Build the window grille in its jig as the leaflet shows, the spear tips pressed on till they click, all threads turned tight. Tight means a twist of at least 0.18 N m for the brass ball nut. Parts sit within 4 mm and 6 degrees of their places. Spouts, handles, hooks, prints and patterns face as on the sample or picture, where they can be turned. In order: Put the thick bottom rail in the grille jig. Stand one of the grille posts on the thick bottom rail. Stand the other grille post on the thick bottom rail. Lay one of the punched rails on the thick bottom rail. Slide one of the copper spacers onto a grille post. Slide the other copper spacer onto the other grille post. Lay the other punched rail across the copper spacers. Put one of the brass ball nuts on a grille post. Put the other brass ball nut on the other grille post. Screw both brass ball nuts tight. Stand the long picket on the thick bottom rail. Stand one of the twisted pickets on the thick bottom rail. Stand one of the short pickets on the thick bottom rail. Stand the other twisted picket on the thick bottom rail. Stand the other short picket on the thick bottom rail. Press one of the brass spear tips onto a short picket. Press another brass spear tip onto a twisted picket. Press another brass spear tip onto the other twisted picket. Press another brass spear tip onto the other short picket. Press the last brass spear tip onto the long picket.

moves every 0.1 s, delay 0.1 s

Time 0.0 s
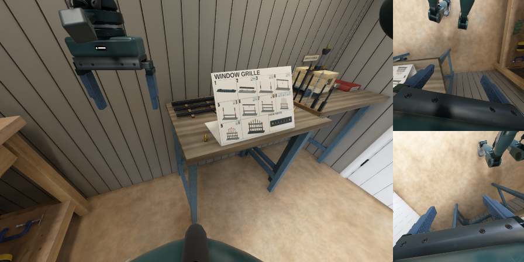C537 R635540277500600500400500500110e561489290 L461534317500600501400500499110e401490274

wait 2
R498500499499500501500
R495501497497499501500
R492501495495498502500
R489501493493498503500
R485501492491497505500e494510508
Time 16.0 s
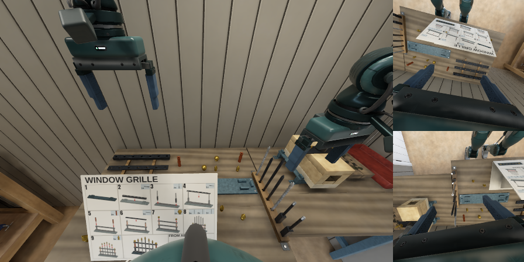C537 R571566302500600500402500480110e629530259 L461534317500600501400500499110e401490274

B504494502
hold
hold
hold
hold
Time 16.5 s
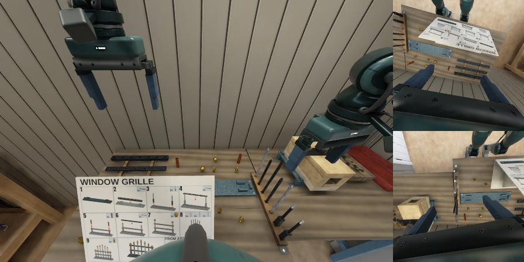C537 R571566302500600500402500480110e629530258 L461534317500600501400500499110e401490274

hold
hold
hold
hold
R502506496500500500460 L496504504500498500460
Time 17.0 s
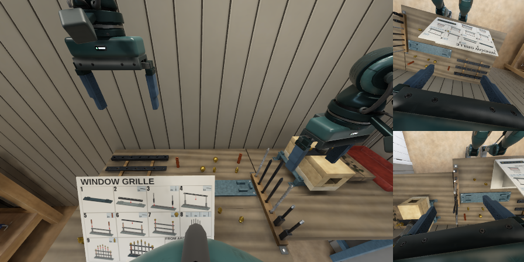C537 R572565302500600500402500480110e629530259 L461534317500600501400500499110e401490274

R505513492500500500460 L490509510500495499460
R508526489500500500460 L482516519500491499460
R508538488500500501460 L476522526500487498460
R507549490500500501460 L472527532501484498460
R505553493500500500460 L470529536501482498466e490515505
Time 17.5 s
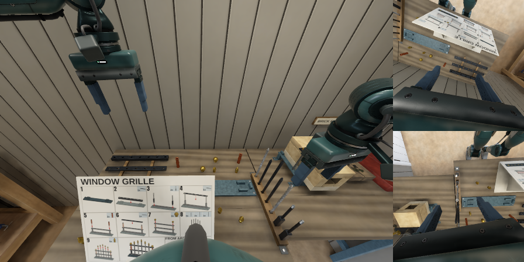C537 R575578298499600500402499480078e632535252 L453541326502600501401502484079e397495275

R503552495500500500460 L471530537501481498500e494513506
R501546497500500501463 L473530537502480497500e495514507
R501535499 L475529536502480498500e498514509
R500522500 L476529535502481498500
R500510500 L478530534502481498500
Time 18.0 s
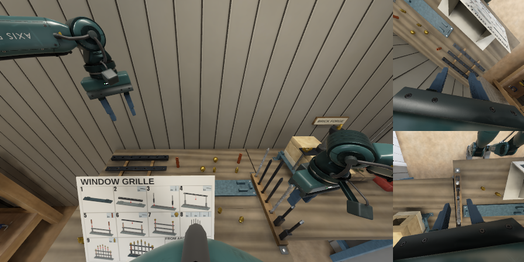C537 R576601296498600500402498480033e633540247 L439557345505600504413507451049e394502279

R500503500 L479530533503480498500
L481531531503480498500
L482533530503481498500
L483535530502481498500
L484537529502481499500e505524515
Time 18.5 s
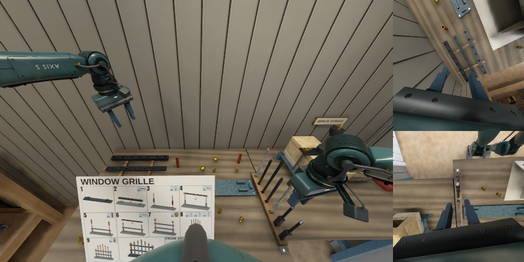C537 R576603296498600500402498480028e633541247 L428574361507599510435512425049e395511286

L485539527503481499500e506524515
L487542525503480498500
L488544523503480498500
L490547521503481499500
L491551517503481499500
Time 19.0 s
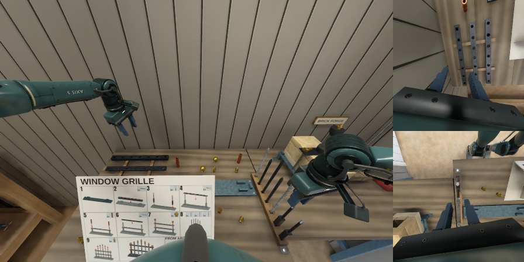C537 R576603296498600500402498480028e633540247 L421595375505599516466517407049e399523294

L493553514503481499500
L495551510503482499500
L497546507503485500500
L498535503502490500500
L499523501501494500500
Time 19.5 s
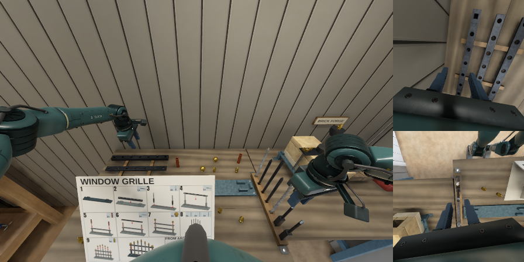C537 R576603296498600500402498480028e633540247 L418621380500598522496522402049e405538300

L500511500
L501504500500499500500
hold
L500499500
hold
hold
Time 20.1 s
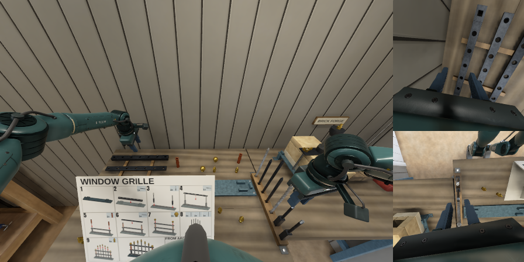C537 R576603296498600500402498480028e633540247 L418626380499598522500522402049e406541301

hold
L499507499
L498516497
L499528497
L499535498
L500539499
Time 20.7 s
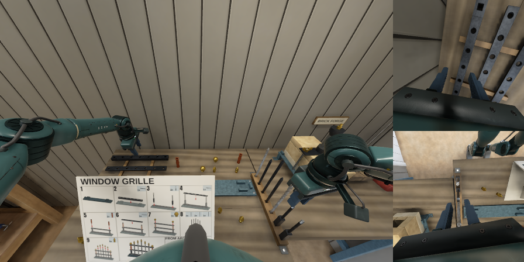C537 R576603296498600500402498480028e633540247 L417634379500598522500522402049e407545301

L500537500
L501529500
L500518500
L499509500
L500503500
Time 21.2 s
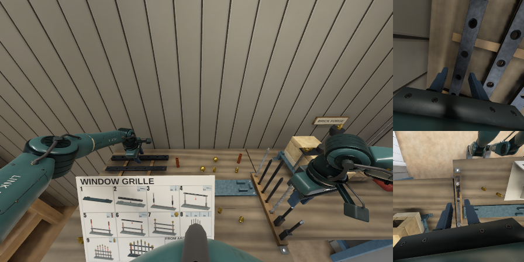C537 R576603296498600500402498480028e633540247 L417648379499598522500522402049e413558302

hold
L500499500501500500465
hold
hold
hold
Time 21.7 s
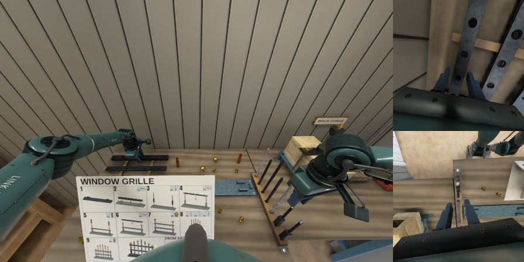C537 R576603296498600500402498480028e633540247 L417649379500597523500523403035e413558301

hold
hold
hold
hold
hold
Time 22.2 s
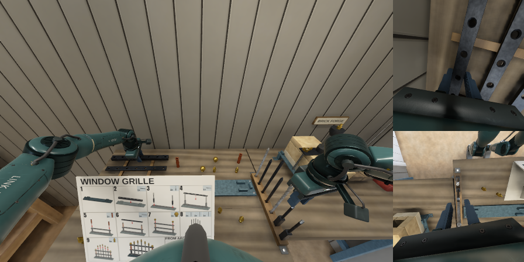C537 R576603296498600500402498480028e633540247 L417649379500597522500522403029e413558301

L500494501
L501486501
L504473501501500500500
L510457497
L521449487e477458494
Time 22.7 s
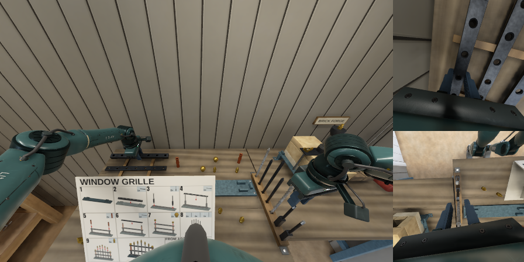C537 R576603295498600500402498480028e634540246 L418642378499598522500522402025e411553301

L531453480500500500500e479463492
L538461477
L541467476
L544473473e495481496
L546477473e500487499
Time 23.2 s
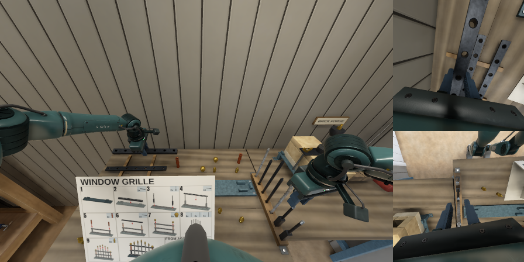C537 R576603296498600500402498480028e633540247 L436623367499598522500522402025e403536298

L547483472
L548487471
L548491470501500500500
L548496470
L547501470
